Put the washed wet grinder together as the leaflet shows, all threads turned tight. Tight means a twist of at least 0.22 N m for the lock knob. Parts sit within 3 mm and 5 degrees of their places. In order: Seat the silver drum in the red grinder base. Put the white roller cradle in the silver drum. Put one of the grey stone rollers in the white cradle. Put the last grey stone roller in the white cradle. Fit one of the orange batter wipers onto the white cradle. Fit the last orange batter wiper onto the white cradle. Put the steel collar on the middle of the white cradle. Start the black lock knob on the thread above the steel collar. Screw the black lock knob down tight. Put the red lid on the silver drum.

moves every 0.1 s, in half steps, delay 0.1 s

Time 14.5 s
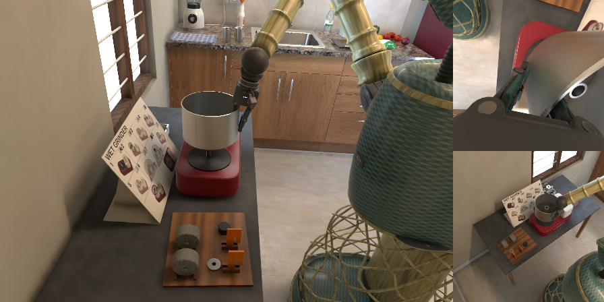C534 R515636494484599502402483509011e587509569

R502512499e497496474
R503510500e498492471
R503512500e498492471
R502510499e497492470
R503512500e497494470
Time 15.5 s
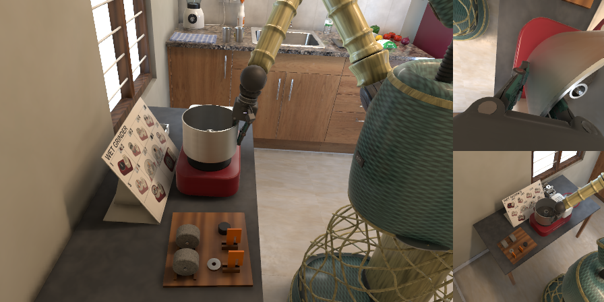C534 R515651494483599502402483509011e578511564

R502516499e492496463
R501516502e492496463
R503512500e493494465
R503508500e496494465
R503502500e498492466
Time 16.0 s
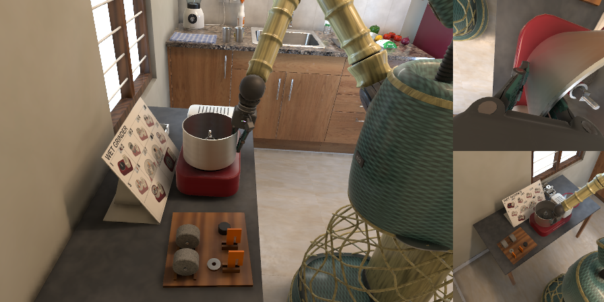C534 R515658494483599502402483509010e573513560

R502500499e503490468
R502498499e503490468
Re503490475
R503498500e505492473
Re507492477
Re504492476
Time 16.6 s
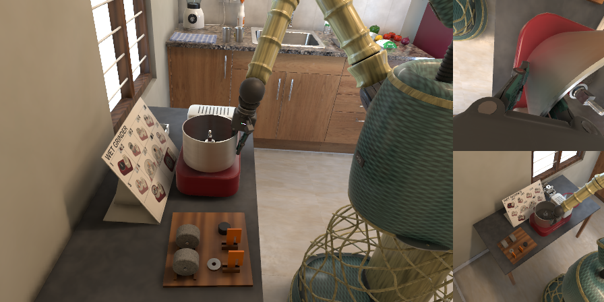C534 R515660494483599502402483509010e571513558

Re503490478
Re502490476
R502490499501500512500
hold
hold
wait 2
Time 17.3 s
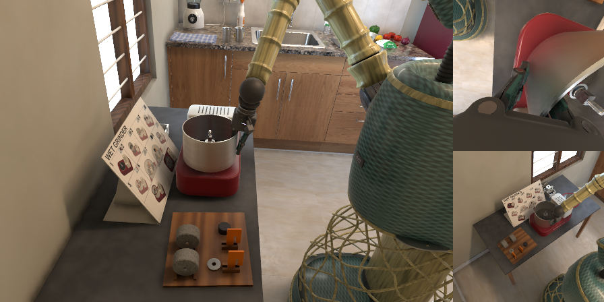C534 R515660494483599502402483509010e571513558

hold
hold
hold
R502488499500500513535
R502498499500500500500
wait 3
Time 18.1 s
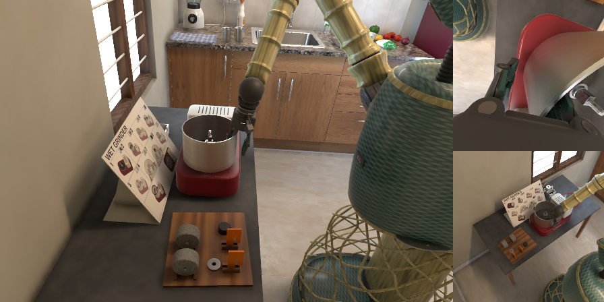C534 R515660494484599502402484509047e570514559

R502486499
R501470502
R500452503
R501434502
R500426500
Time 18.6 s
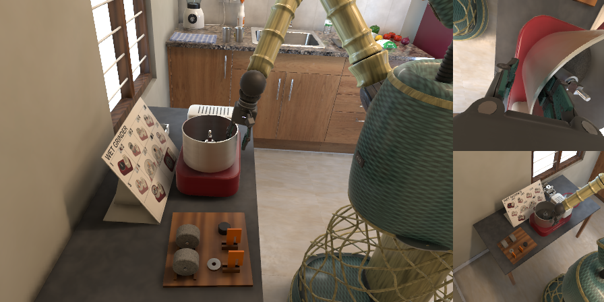C534 R515652494483599502402483509047e575512562

R500426500
R492430506
R481432515500502500503e539496528
R457446533500506503500e528504526
R429466555498512507506e513514530
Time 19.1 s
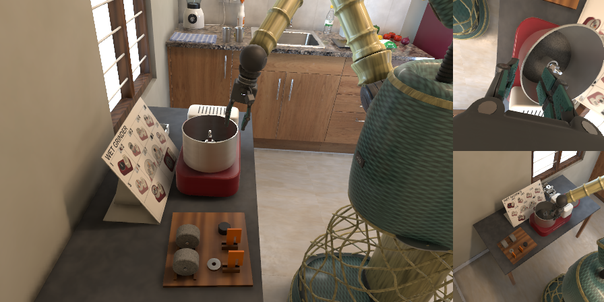C534 R512632497482598502402482510047e588510571

R411486572496516511500e502518529
R408496574497518515512
R410498573496520518500
R410500573498522517517
R408504574497524512500
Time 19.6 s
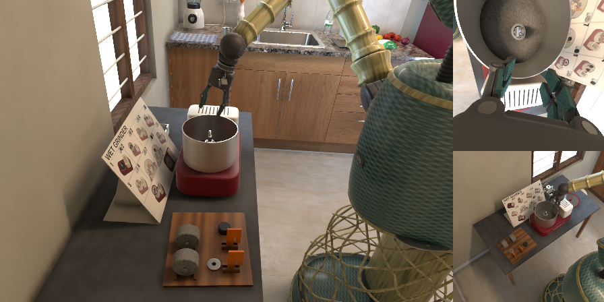C534 R489629517471596502408472527063e590514578

R407508576496526508504
R410510576497526505500e466522499
R410508573497526505500e462522494
R410510573497526505500e459526496
R408516574497526505500e455530497
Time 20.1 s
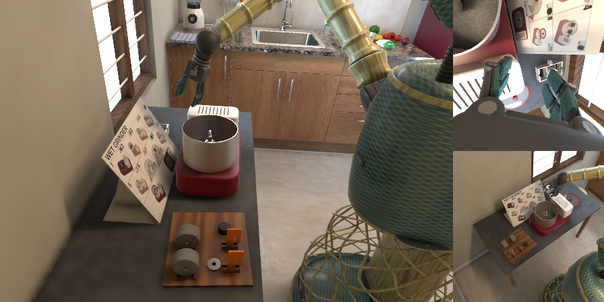C534 R464631538467594506419469549069e582521580

R410522573495526507500e452534497
R411526572495526507503e449540497
R414534572495526507500e447544493
R416542568495524507500e443550492
R421554564496522501500e437560491
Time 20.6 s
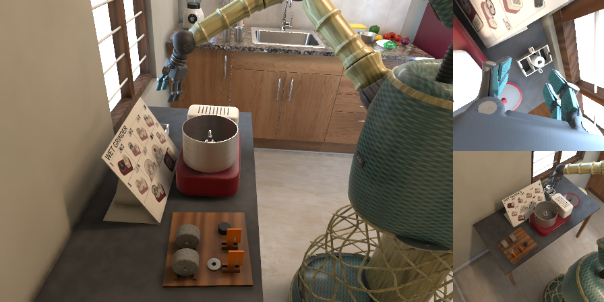C534 R441638558465593509434469569072e568532580

R426566561494522492500e429574490
R438576551491520482500e420580479
R452582540491518472500e414590468
R465582530490516465500e415600460
R476584518490512467500e423606464
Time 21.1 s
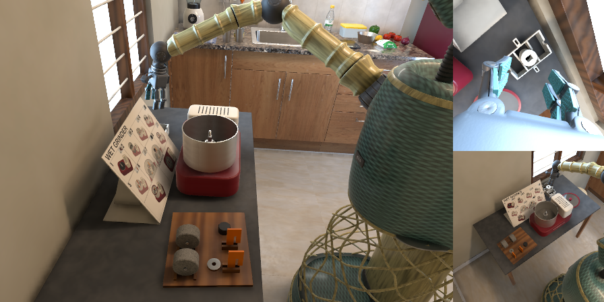C534 R425655572480598507444483581072e548553576

R486582511492510473500
R495564507495508484500
R498542501498506494500
R500522497
R500510497
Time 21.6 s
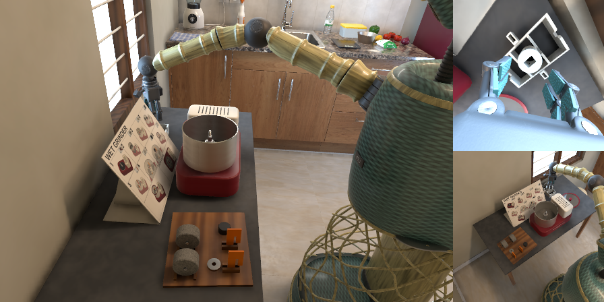C534 R421674575502600500450501586072e534575569

hold
R502500499
hold
hold
hold
R500500500
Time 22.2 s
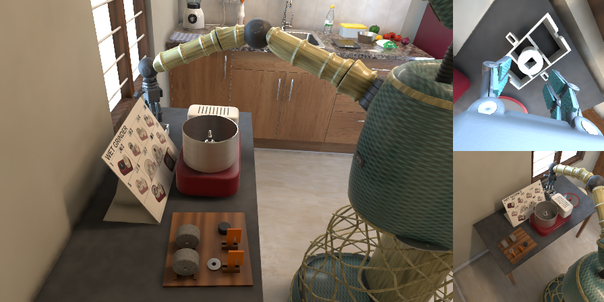C534 R421675575501600500450501586072e533576569

hold
hold
R502498496
hold
hold
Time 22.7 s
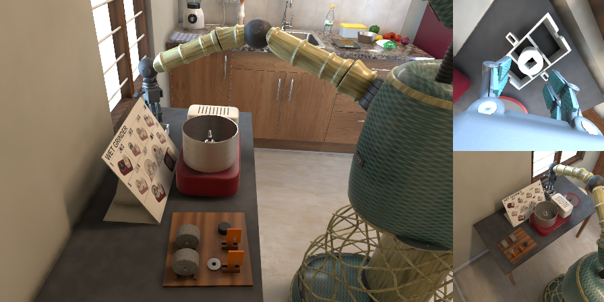C534 R421675575501600500450501586072e533576569

R500500500
hold
R500502497
R497510492
R494520489
R497528492
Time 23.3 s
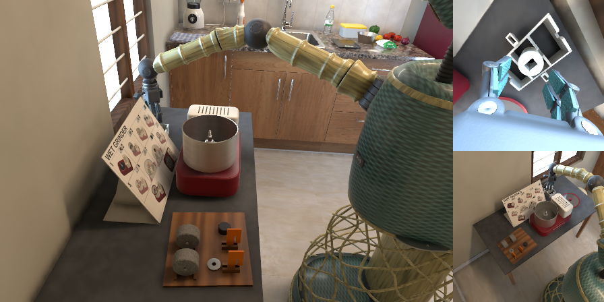C534 R421677574501600500450501587072e533577569

R500528497
R502524499
R500516500
R500508500
hold
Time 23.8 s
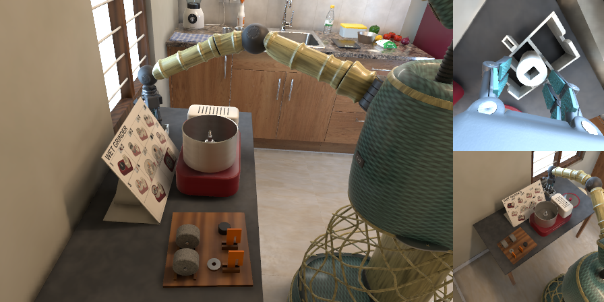C534 R420683574501600500450501586072e531581568

R502498499500500500470
hold
hold
hold
hold
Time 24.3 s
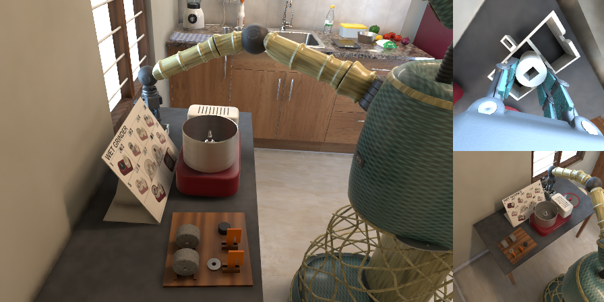C534 R420684574501600500450501586048e531581568

hold
R502480499500498500493
R502458499500498500504
R500426497e509460498
R502402496500498500500e513448497
R503388495500490500500e516444500
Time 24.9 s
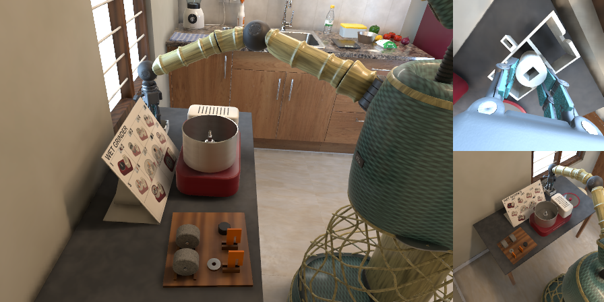C534 R420676574501600500449501586048e533576569

R503386495500482500500
R505386493500476500500
R508388491500474500500
R510386487500470500500
R515386483500468500500e523448497
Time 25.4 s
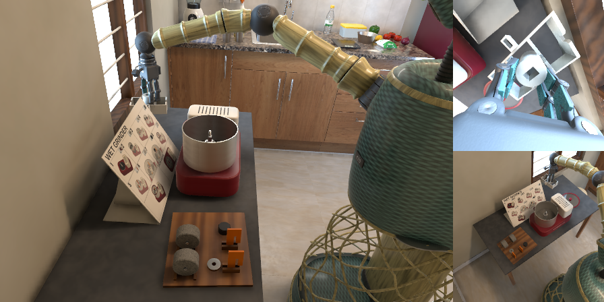C534 R422645572501600500435501576048e539561570

R518388478500466500500e526446497
R525392470500464500500e530448502
R536402462500462500500e538446506
R546414451499462498500e544448511
R561440435499462498500e550450519
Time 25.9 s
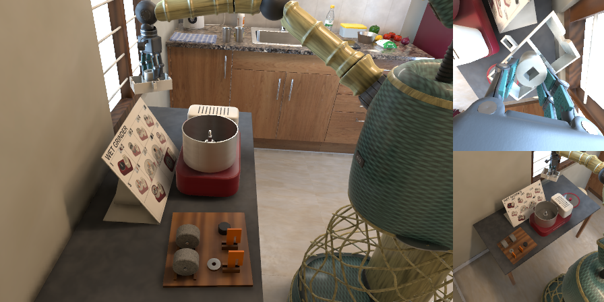C534 R428616566501600501413500550048e547547570

R570472425499460498500e553456525
R577496420499460498500e551466529
R577508417497460500500e545474528
R579512416497460500500e540478525
R577512414499460498500
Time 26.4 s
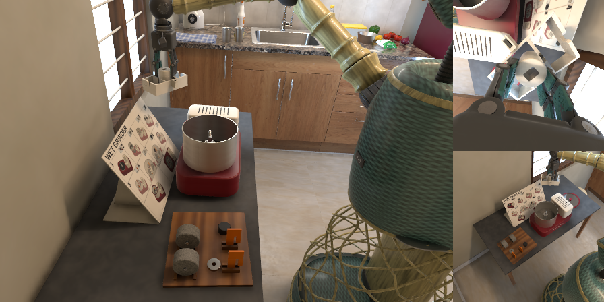C534 R446610546501600501401501514048e561535576

R579512416499462498500
R577514417499464498500
R577512417499464498500
R577514417497466500500
R577516417497470500500e516488500
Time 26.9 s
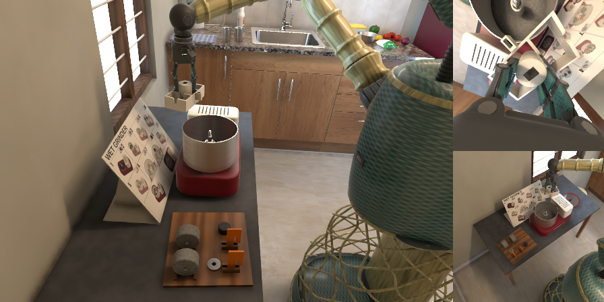C534 R467613523501600502402501478048e569531580

R577522420499472498500e508488494
R572534420499474498500e499494493
R564550429499478498500e491500492
R541568455498486497500e481512495
R518578481498492497500
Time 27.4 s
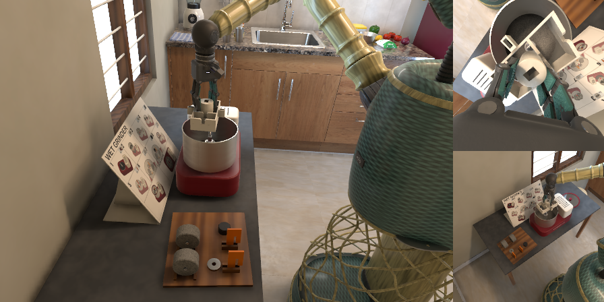C534 R487622502500600502411501454048e571528579

R503566495
R502546499
R502522499
R502510499
R502504499
